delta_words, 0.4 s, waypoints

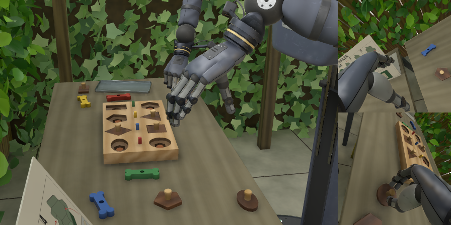R 40 558 1431, -4 100 -4, -28 -5 -96, 23, tips 15 28 124, 24 66 125, 6 67 125, -10 40 66, -22 39 59. L 63 322 737, 0 100 0, 95 0 32, 96, tips 15 12 123, 21 -106 124, 4 -106 125, -13 -107 122, -28 -104 102. Base. Camera 594, 0 40 92, 100 -1 0

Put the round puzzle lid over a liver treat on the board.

R down 8 tipaway 0 close 12t500505500i500492500m500491500r500500500l500500500 L near 1 tipaway 0 B500500500
